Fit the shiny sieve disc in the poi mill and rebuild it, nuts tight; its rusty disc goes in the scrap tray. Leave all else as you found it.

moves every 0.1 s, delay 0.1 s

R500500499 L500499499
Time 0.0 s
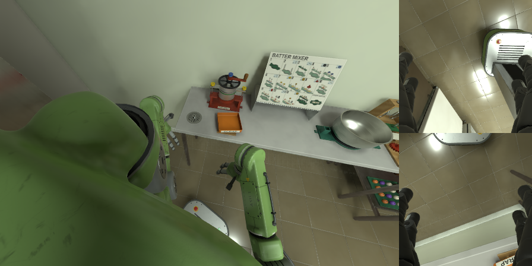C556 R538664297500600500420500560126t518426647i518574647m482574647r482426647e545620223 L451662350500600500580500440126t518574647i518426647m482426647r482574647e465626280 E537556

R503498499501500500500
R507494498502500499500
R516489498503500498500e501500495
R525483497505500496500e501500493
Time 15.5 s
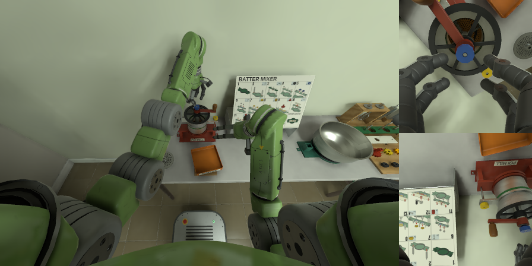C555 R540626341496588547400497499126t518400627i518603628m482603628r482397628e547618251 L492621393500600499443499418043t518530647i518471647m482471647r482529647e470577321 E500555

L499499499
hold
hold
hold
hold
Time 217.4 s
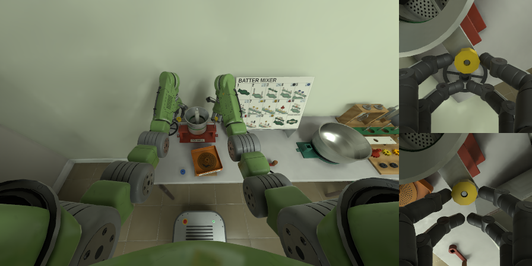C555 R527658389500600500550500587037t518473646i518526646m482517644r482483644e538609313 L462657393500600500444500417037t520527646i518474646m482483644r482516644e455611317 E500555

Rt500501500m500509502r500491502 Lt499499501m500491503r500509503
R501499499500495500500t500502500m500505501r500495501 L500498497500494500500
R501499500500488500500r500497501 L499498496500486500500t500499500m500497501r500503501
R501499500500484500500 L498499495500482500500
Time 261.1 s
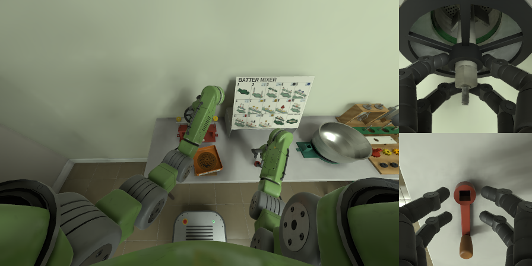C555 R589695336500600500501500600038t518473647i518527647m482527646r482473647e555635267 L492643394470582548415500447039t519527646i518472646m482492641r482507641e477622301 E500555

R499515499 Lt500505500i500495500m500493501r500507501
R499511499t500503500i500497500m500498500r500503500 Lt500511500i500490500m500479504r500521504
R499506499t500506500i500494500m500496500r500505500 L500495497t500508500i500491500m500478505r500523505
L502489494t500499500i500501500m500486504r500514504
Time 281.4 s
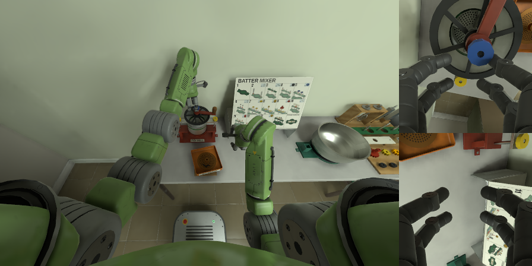C555 R542640345498588547499453588039t518472646i518527646m482527646r482473646e547631254 L483633394500600500526500403037t518528647i518475646m482476646r482524647e466589322 E500555

L515500468t500490498
L523500475t500498499
L521498491t500502500
L523499497i500507499
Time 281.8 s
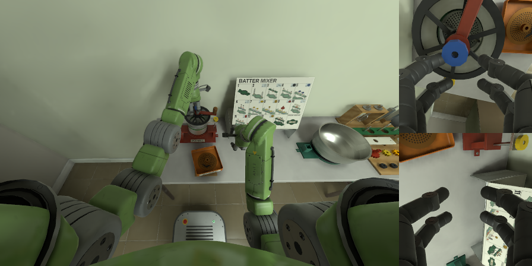C555 R543640345499588547499453588039t518472646i518527646m482527646r482473646e548631253 L492633387500600500526500404044t518524646i518464648m482475646r482525647e470593315 E500555

L521500500i500513499
L503500515i500516498e502487516
L484499529i500513498e494478524
L477499521i500503499
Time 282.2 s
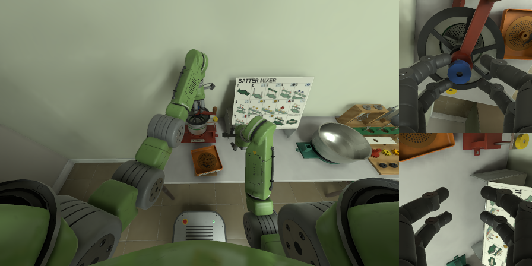C555 R542639345498588547499453588039t518472646i518527646m482527646r482473646e546630254 L491632395500600499526499403034t519529647i518479646m482475646r482525646e470586322 E500555

L478499505i500498500
L475500500t499493499i500496501
L476500498t499488499
L494500483t499484498
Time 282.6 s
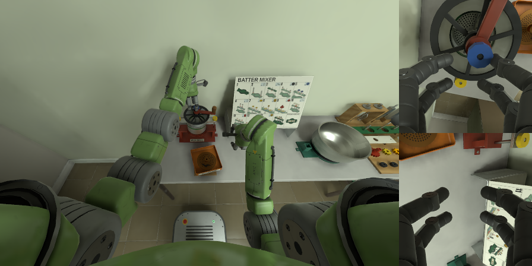C555 R542639345498588547499453588039t518472646i518527646m482527646r482473646e546630255 L483632395500600500525500403040t518532648i518476647m482475646r482525646e465587322 E500555

L515501468t500487498i500499500
L523501476t500498499
L522498491t500503500r500501500
L523499496
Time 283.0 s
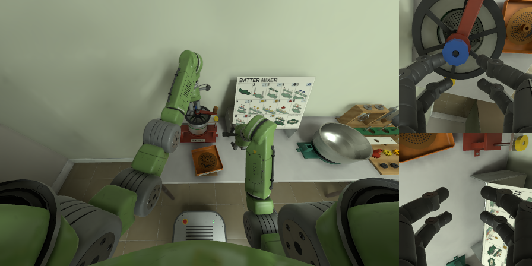C555 R543639345499588547499453588039t518472646i518527646m482527646r482473646e548630253 L492632387500600500526500404043t518523646i518464648m482475646r482525647e470592315 E500555

L521500499t500503501i500512498
L503500515i500515497
L484499529i500512498
L477499522i500503500
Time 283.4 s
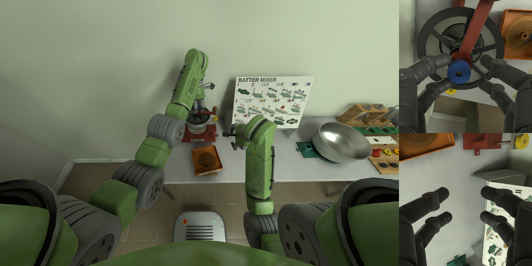C555 R542639345498588547499453588039t518472646i518527646m482527646r482473646e546630254 L491632395500600499526499403035t518529648i518478646m482475646r482526647e470587322 E500555

L478500505i500498501
L475500500t500493498i500496501
L476500498t499487497
Re500501501 L493501483t500484497e498509485
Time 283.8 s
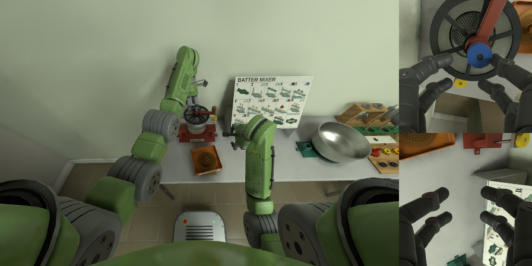C555 R542639345498588547499453588039t518472646i518527646m482527646r482473646e546630255 L483632395500600500525500403041t519532648i518476647m482475646r482526647e465588323 E500555

L514501469t500486497
L523500475t500497500
L522499491t500503501
L523499497
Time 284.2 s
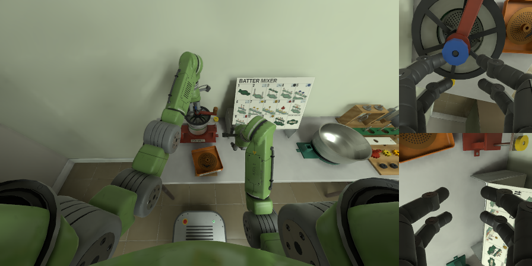C555 R543640345499588547499453588039t518472646i518527646m482527646r482473646e548631253 L491634387500600501526501403040t518522646i518466648m482475646r482526647e470593315 E500555

L521500499t500504501i500511498
Re500496500 L503500515i500514497e505499504
L483499530i500511498e494482526
L477499522i500502500e490484518
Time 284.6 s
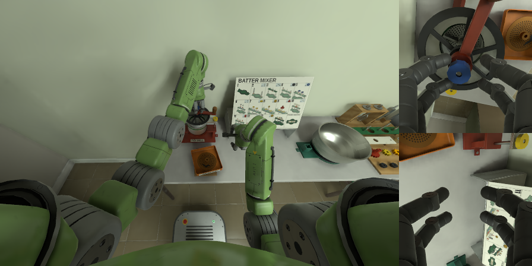C555 R542639345498588547499453588039t518472646i518527646m482527646r482473646e546630253 L492633394500600500526500403032t518526647i518477646m482475646r482526647e470588322 E500555

L478499505i500498501e490498503
Re500500501 L475500499t499492498e488504497
R497499499500500500500 L477500497t499487498
L494500483t499484497
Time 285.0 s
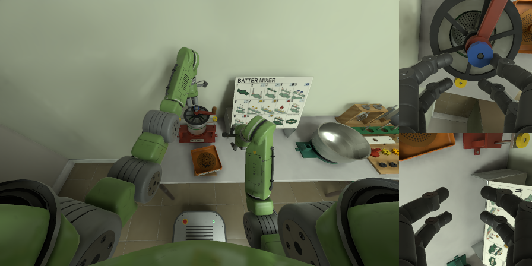C555 R542640345498588547499453588039t518472646i518527646m482527646r482473646e547630254 L483634394500600500526500403036t518528647i518476647m482475646r482526647e466589322 E500555

L514500469t500487497i500499500
L523500475t500498500
L522499491t500503501
L523499497t500505501
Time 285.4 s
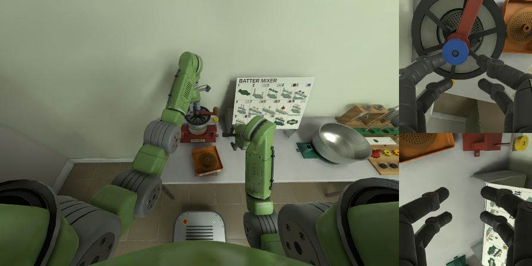C555 R543640345498588547499453588039t518472646i518527646m482527646r482473646e548630253 L491634387500600501526501404041t518522646i518465648m482475646r482526647e470593315 E500555

L521500499i500512498
L503500515i500515498
L484499529i500512498
L477499521i500503499
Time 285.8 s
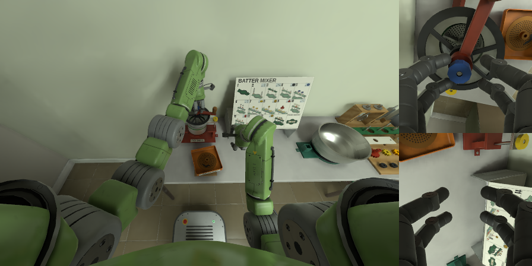C555 R542640345498588547499453588039t518472646i518527646m482527646r482473646e546630253 L491634395500600499526499403035t519529647i518478646m482475646r482526647e470588322 E500555

L478500505i500498500
L475500500i500496501
L476501497t499488499
L493501483t499484498
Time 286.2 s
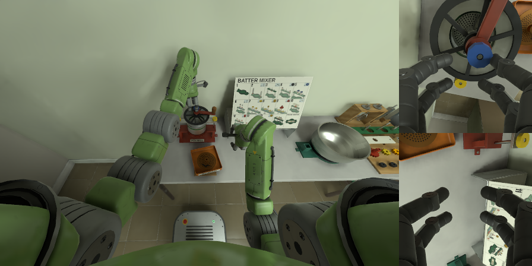C555 R542640345498588547499453588039t518472646i518527646m482527646r482473646e546630254 L484634395500600500525500403041t518533647i518475646m482475646r482526647e465590322 E500555

L514501469t500486498
L523500476t500498499
L522498491t500503500
Re500501501 L523499496t500505501i500506499e511493503
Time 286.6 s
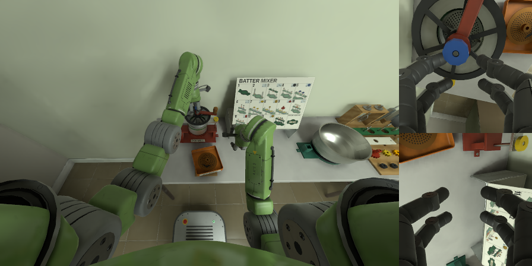C555 R543640345498588547499453588039t518472646i518527646m482527646r482473646e548630253 L492634387500600501526501404043t518523646i518464648m482475646r482526647e470594315 E500555

L521500499i500512498
L503500515i500514497
L484499529i500513497
L477499522i500504499m500499500
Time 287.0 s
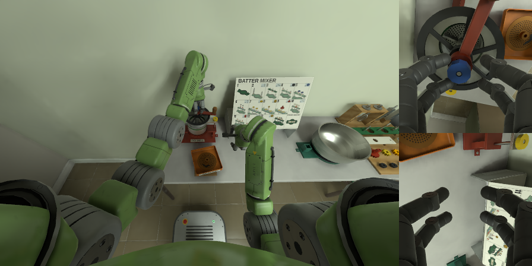C555 R542640345498588547499453588039t518472646i518527646m482527646r482473646e546631254 L492634394500600499526500403032t518526647i518477646m482476646r482526647e470589322 E500555

L478500505i500499501
L475500500t499493498i500496501
L475500498t499489498
L490500484t498485497
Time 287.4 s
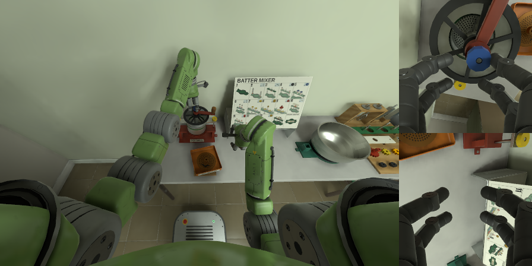C555 R542640345498588547499453588039t518472646i518527646m482527646r482473646e545631254 L484634394501600499526499403044t520536648i518476646m482475646r482526647e465590322 E500555

L510500471t498483497
L520501478t499492498
L520499492t500501501
L523499496t501505501
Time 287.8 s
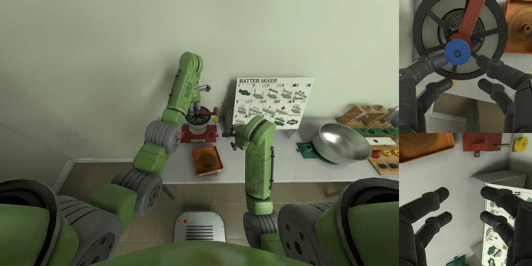C555 R543640345498588547498453588039t518472646i518527646m482527646r482473646e548631253 L491634387500600501527501404035t518520645i518470647m482475646r482526647e471594316 E500555

L524500498i500506499
L505500512i500511499
L485499525i500512498
L478499518i500503500
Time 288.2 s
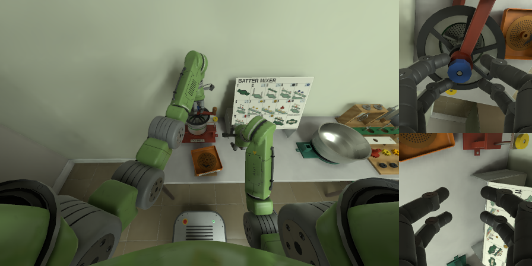C555 R542640345498588547499453588039t518472646i518527646m482527646r482473646e546631253 L490634394500600499526499403035t519528647i518477646m482475646r482526647e469590321 E500555

L480499504i500499500
L484500498
Lt498493499
Lt497492499
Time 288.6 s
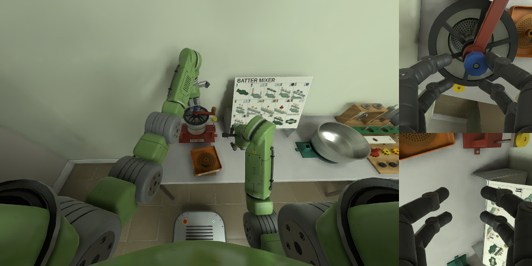C555 R541640345498588547499453588039t518472646i518527646m482527646r482473646e545631253 L488634394501600500526499404039t521530647i518475646m482475646r482526647e466590321 E500555

Lt496491499
L486501500t496490498
L479501501t496490498
L474501500t495488497
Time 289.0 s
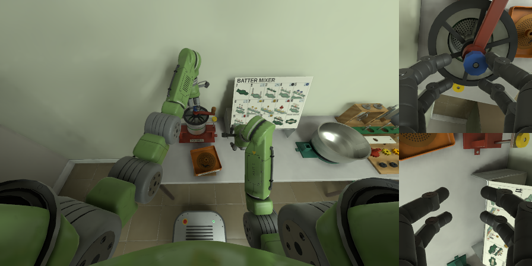C555 R541640345498588547499453588039t518472646i518527646m482527646r482473646e544631253 L486634394502600499527499404041t522532648i518475646m482475646r482526647e465591322 E500555

L484501486t495486497
L500501473t496482496
L509500485t498488497
Re500501501 L509500505t501503500e507490506
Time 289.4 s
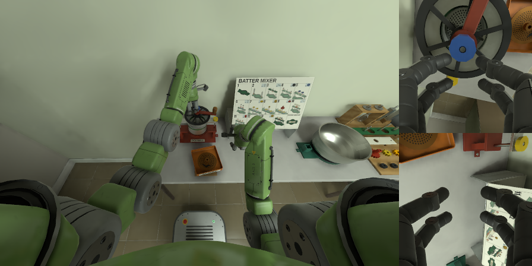C555 R543640345498588547498453588039t518472646i518527646m482527646r482473646e548631254 L488634388501600500526500403026t516517645i518475646m482475646r482526647e469595317 E500555

L508500509t502507502
Lt501508502
Lt501504501
Lt501502500
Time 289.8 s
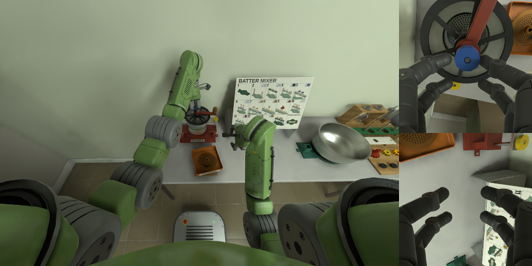C555 R542640345498588547499453588039t518472646i518527646m482527646r482473646e546631253 L489635390500600500526500403034t518525646i518475646m482475646r482526647e468592319 E500555

Lt501501500
hold
hold
hold
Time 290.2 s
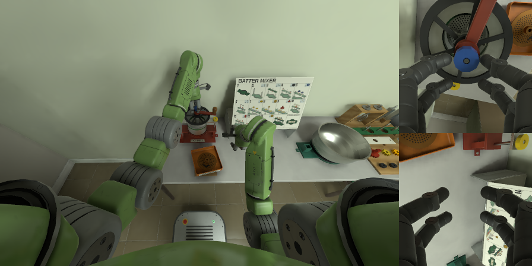C555 R543640345498588547499453588039t518472646i518527646m482527646r482473646e547631253 L489635391500600500526500403035t518526646i518475646m482475646r482526647e469592319 E500555

L495499506
L490498512
L485498510t500499500
L484499503t500493499
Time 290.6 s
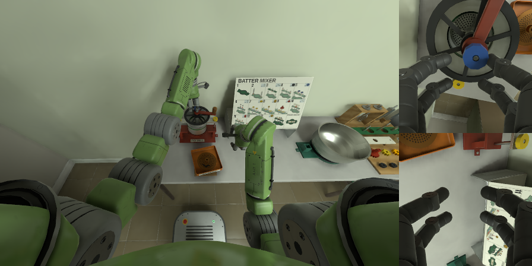C555 R542640345498588547499453588039t518472646i518527646m482527646r482473646e546631254 L485634394501600499525499403044t519535648i518475646m482475646r482526647e466590322 E500555

L496500486t499488498
L511500472t499486498
L519500478
L518499492t500501500
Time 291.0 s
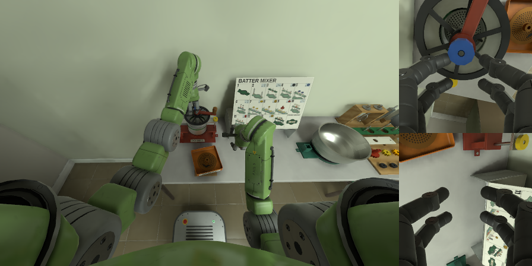C555 R543640345498588547499453588039t518472646i518527646m482527646r482473646e548631253 L489634387500600501526501403036t518522646i518470647m482475646r482526647e469595315 E500555

L521499496i500505499
L522500498i500509499
L505500512i500512498
L486499525i500513498
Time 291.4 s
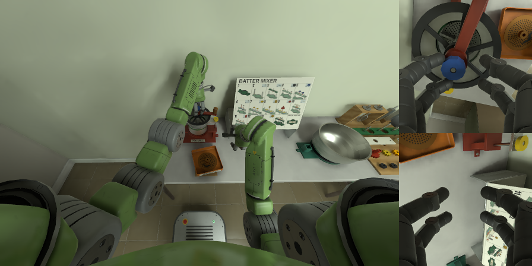C555 R542640345498588547499453588039t518472646i518527646m482527646r482473646e547631253 L494635389500600500526500403035t518525646i518473647m482475646r482526647e471593318 E500555

L478498519i500504499
L479499504i500499500
L476500500i500497501
L475500499t498493499
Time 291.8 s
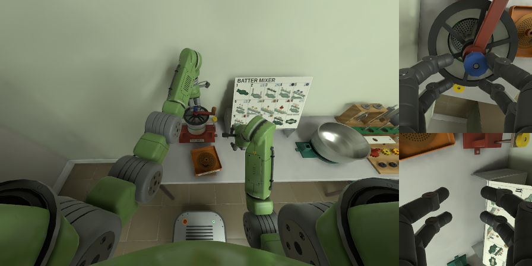C555 R542640345498588547499453588039t518472646i518527646m482527646r482473646e545631253 L487634394501600499526499403040t522532648i518476646m482475646r482526647e466590322 E500555

L487501485t497490498
L500501471t496488498
L512500477t497491498
L517499492t499500500
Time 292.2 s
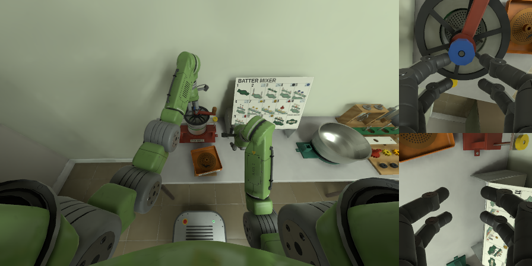C555 R543640345499588547498453588039t518472646i518527646m482527646r482473646e549631254 L490634387500600501526501404037t518522646i518469648m482475646r482526647e470596316 E500555

L522500497t500503501i500505499
L524500498i500508498
L507500513i500512498e502488513
L488499524i500514497e494481520
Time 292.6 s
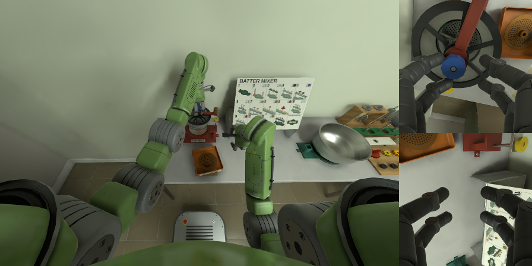C555 R542640345498588547499453588039t518472646i518527646m482527646r482473646e546631253 L492634391500600500526500403034t518525647i518475646m482475646r482526647e470592318 E500555

L483498511i500504499
L488499491501499499500i500499500
Re500496499 L492500488501495500500i500497501
L496500492500492500500
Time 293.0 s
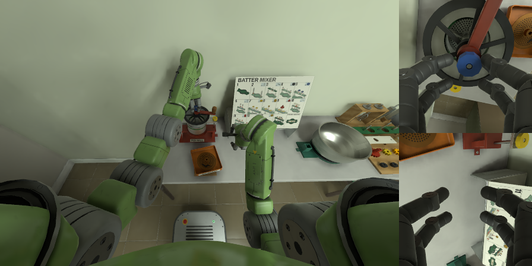C555 R542640345498588547499453588039t518472646i518527646m482527646r482473646e547630253 L489634391500600500529500404033t518526647i518476646m482475646r482526647e469592318 E500555

L500499496500494500500
hold
hold
hold
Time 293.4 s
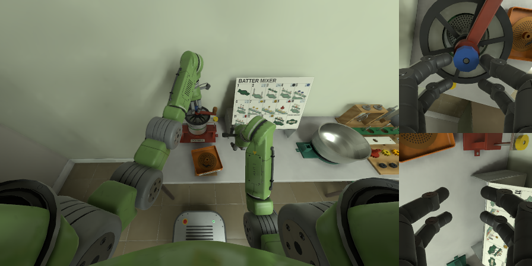C555 R542640345498588547499453588039t518472646i518527646m482527646r482473646e547630253 L490635390500600500534500406034t518525647i518475646m482475646r482526647e469593319 E500555

L499499498500499500500
L499499497500494500500
L500499496500490500500
L500499497500492500500
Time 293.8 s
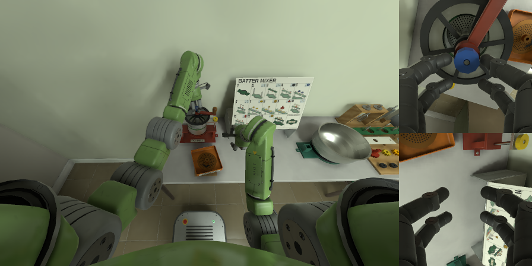C555 R543640345498588547499453588039t518472646i518527646m482527646r482473646e547631253 L490635390500600500543500410034t518525647i518475646m482475646r482526647e469594318 E500555

hold
hold
Lt500496499i500502500m500502500r500497500
Lt500491499i500508500m500507500r500492500
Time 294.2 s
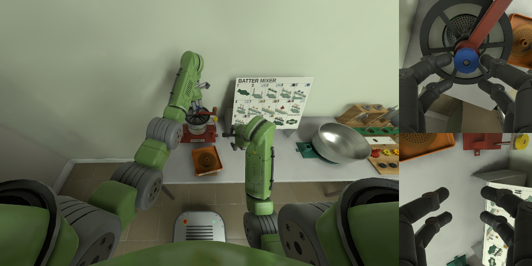C555 R542640345498588547499453588039t518472646i518527646m482527646r482473646e547631253 L490635390500600500544500410032t518524647i518476646m482476646r482525647e469594318 E500555

Lt500496500i500502500m500502500r500497500
L499499498t500491497i500512496m500512496r500488496
Lt500479490i500529486m500527487r500472486
Lt500468482i500544473m500541475r500459474
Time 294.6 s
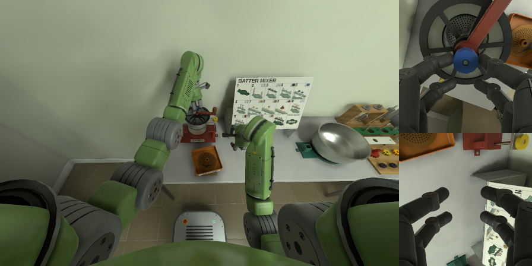C555 R542640345498588547499453588039t518472646i518527646m482527646r482473646e547631253 L490635390500600500544500410025t518520646i518480646m482493640r482506640e469594318 E500555

L499499499500501500500t500471485i500541476m500530482r500470482
L499498499500504500500t500469483i500543473m500525484r500475484
L498498500501507500500
L498498500501509499500
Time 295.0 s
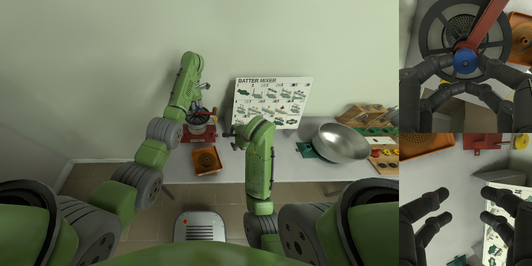C555 R542640345498588547499453588039t518472646i518527646m482527646r482473646e547631253 L490635390499600500538500408023t518520645i518480645m482495639r482505639e469594318 E500555

L498498500500509499500
L499498501500509500500
L499498501500510500500
L499498500500510500500
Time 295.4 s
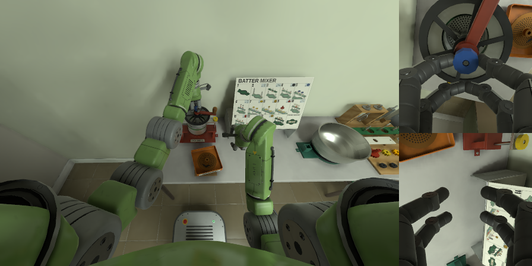C555 R542640345498588547499453588039t518472646i518527646m482527646r482473646e547631253 L490635391500600499523499403022t520519645i518481645m482495639r482504639e469593319 E500555

L499498500501510500500
L499498501501510500500
L499498501500510500500
L499498500500511500500
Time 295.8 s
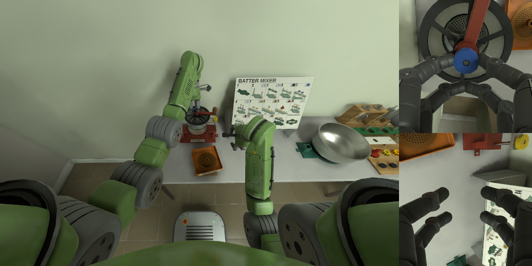C555 R542640345498588547499453588039t518472646i518527646m482527646r482473646e547630253 L489635391499600500512500401022t520519645i518481645m482495639r482504639e469592319 E500555

L499498500500511499500
L499498500500511499500
L499498500501511500500
L500498500501511500500
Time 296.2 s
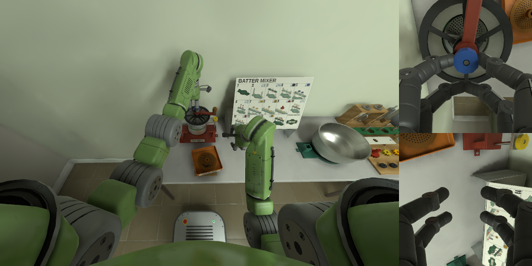C555 R542640345498588547499453588039t518472646i518527646m482527646r482473646e547631253 L489635392500600500497500400022t521519645i518481645m482495639r482504639e469591319 E500555

L500498500500511500500i501542474
L500498500500508500500i502542474
Li502542474
Li502542474
